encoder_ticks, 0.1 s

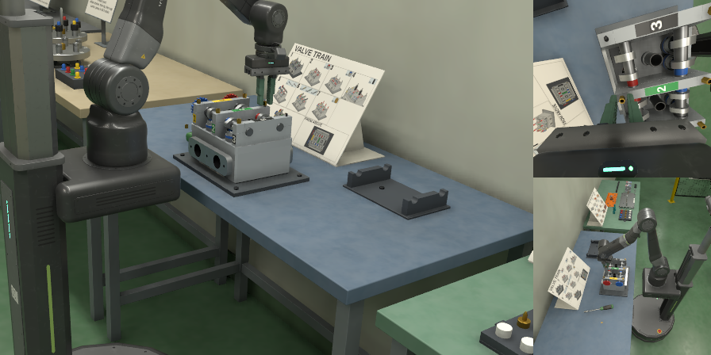R joints -5 28 99 0 53 105, 483 -24 189, 0 0 -100, -99 17 0, 17. Torso joints 545. Base. Camera -647 -1530 695, 57 74 -36, 81 -59 5
1986,2368,3169,2050,2653,3242,17,545,0,0,2048

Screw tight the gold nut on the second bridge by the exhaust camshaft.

1986,2369,3168,2050,2655,2926,17,545,0,0,2048
